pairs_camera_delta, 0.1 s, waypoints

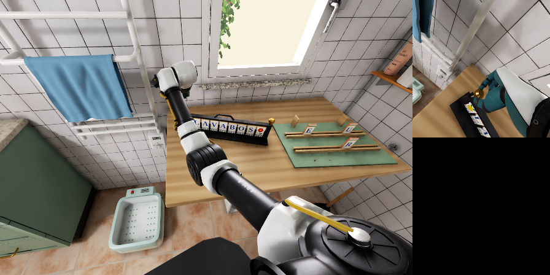R -122 -146 739, -2 70 72, -33 -68 65, 11, tips 15 29 124, 15 65 125, 7 45 63, -10 43 56, -22 42 51. Base. Camera 570, 2 -70 -72

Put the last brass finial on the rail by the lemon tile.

position x=+0 y=+3 z=+2 rotation rx=+0.2 ry=-0.7 rz=-0.6 grip=-11 thumb thumb_x=+1 thumb_y=+12 thumb_z=-3 index index_x=+1 index_y=-11 index_z=-3 middle middle_x=+0 middle_y=+0 middle_z=+0 ring ring_x=+0 ring_y=-1 ring_z=+0 little little_x=+1 little_y=-1 little_z=+1 | base forward=+1 left=+1 turn_left=+0.1
